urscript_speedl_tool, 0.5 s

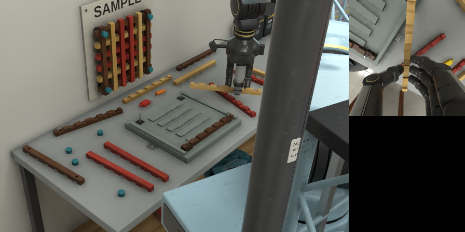R 222 754 1302, 0 100 5, 13 -5 99, 11, tips 0 -20 175, 30 16 178, 0 15 178, -30 14 178. Camera 1676, 1 56 83, 100 -2 0

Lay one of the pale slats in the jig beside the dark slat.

speedl(in_tool([0.110, -0.156, 0.004, 0.01, 0.05, -1.15]), a=5)
rq_move(255)
set_thumb([0.000, 0.000, 0.000])
set_index([0.000, 0.000, 0.000])
set_middle([0.000, 0.000, 0.000])
set_ring([0.000, 0.000, 0.000])
